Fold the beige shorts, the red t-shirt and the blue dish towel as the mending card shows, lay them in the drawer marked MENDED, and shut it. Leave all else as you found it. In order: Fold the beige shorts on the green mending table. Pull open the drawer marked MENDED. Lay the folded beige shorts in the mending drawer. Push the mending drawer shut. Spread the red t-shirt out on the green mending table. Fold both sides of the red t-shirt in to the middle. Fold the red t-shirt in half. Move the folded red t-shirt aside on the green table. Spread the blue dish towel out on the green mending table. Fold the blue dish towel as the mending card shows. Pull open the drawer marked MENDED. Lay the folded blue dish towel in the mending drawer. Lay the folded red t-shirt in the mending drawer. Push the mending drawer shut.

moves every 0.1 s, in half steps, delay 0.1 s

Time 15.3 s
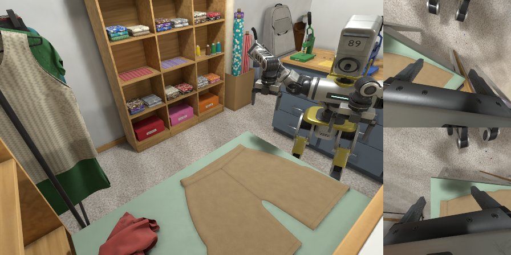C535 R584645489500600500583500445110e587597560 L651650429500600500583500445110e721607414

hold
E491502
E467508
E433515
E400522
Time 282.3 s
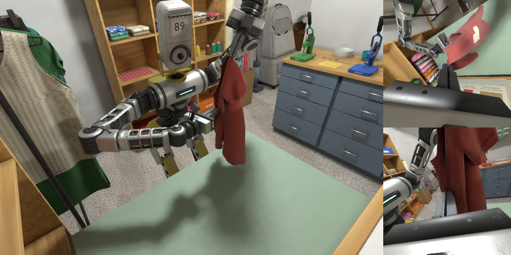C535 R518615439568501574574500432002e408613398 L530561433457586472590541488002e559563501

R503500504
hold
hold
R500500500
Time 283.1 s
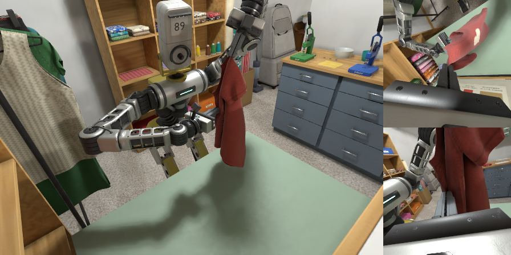C535 R519615440568501573573500432002e409613398 L530561433457586472590541488002e559563501

hold
hold
hold
hold
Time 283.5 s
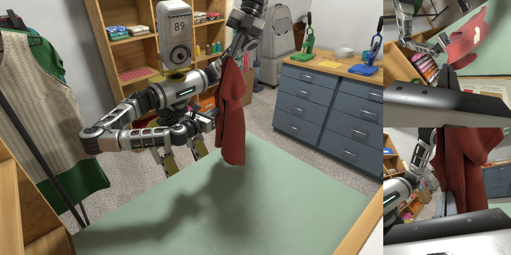C535 R519615440568501573573500432002e409613398 L530561433457586472590541488002e559563501

hold
R497494488489502504500 L512496503500486500500
R494488475481506507500 L523494508500474500500
R494484471479508508500e484460510 L528492511500468500500
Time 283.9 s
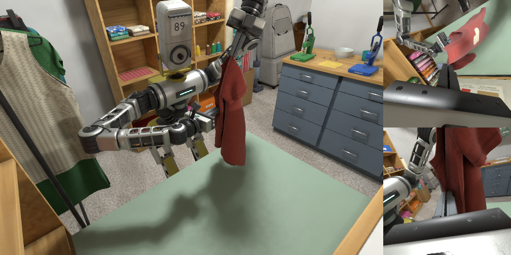C535 R518614438569506572573498431002e409612398 L532561434459586469591541494002e560563501

R494484471481506508500 L528494511500468500500
R494482471479506508500 L527494508500468500500
R496482471479506508500 L528494507500468500500e507490532
R498482472478506509500 L526496506500468500500
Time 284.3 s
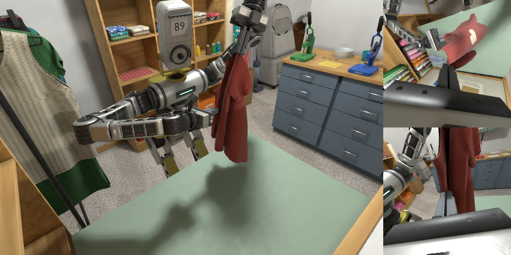C535 R517610431571523566569490428002e406602400 L538559436469586460589541518002e564561510

R498480471478508509500 L527496504500468500500
R498480471479508508500 L528498502500468500500
R498478471480506506500 L526498501500468500500
R500476471480506506500 L524500500496466503500
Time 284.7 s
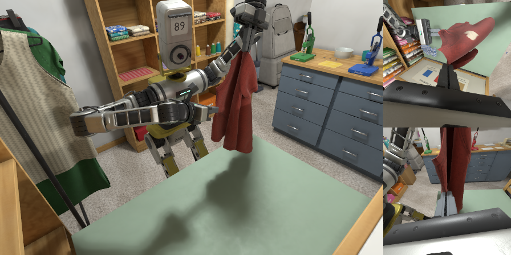C535 R516607426573535559567484427002e405598402 L543559436478586454584541537002e565560513

R500476471480508506500 L525500499494466504500
R501474470480510504500 L525500499493466506500
R501472470480510504500 L526500497493466506500
R501470470480510504500 L527502495493466506500
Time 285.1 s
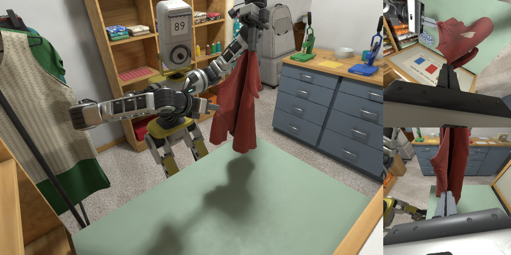C535 R517600418575547547562475426002e406591404 L549559436489583445569546556002e567560519

R501470470480510504500 L528502493491466505500
R504468469480510504500 L526502492491464505500e499494521
R504468469480508504500e509466513 L526502492493464506500e495492520
R505466471480508504500 L526504492493466506500
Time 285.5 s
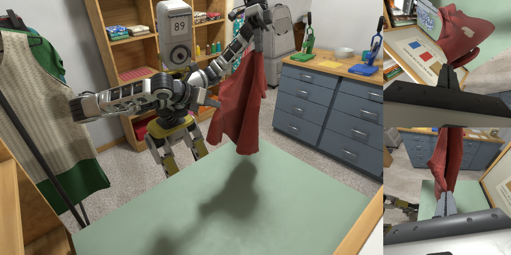C535 R517594413576554536559467426002e407587405 L554559435500580440553551568002e567560523

R505468471480510504500 L525504490491466505500
R507468472480510504500 L521504488491466505500
R508470473480510504500 L519504489492466507500
R510470474479510503500 L519504489491470514500
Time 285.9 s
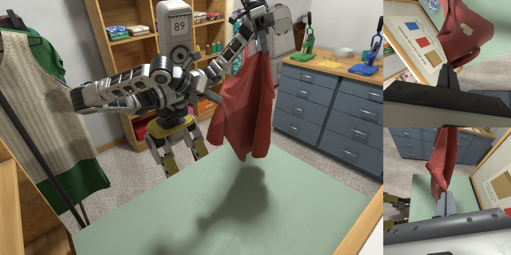C535 R518587406576562521555457428002e411578408 L560560432514576437529558576002e566558525

R510472474479510501500 L519506489491476520500
R510472474479510501500 L519508487489480523500
R509472476479510501500 L519510487489480523500
R511470477479510501500 L519510489488478525500
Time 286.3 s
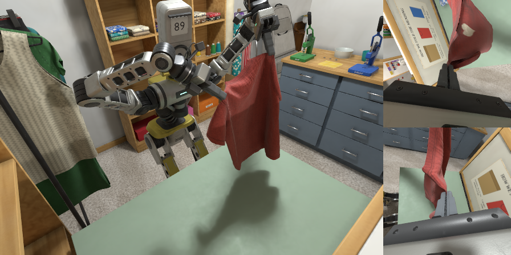C535 R521581400576565506550447432002e414573411 L564562429513573433507567574002e568560526

R511470477479510501500 L517510488488478525500
R512472475479510501500 L517514488491478524500
R512472475479510501500 L517514488491480524500e507506508
R511472477481510502500 L515514487489480523500
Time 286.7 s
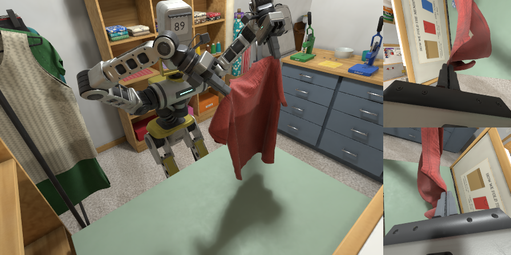C535 R523575396575566492547439436002e417569413 L567564427511571430485571569002e571562527

R513472477481510502500e517474519 L515514487488478525500
R515472478479510501500e519474520 L516516485488478525500
R514474480480508500500e518480518 L513516486490480522500
R509484486488506501500e511488510 L506510492494488513500
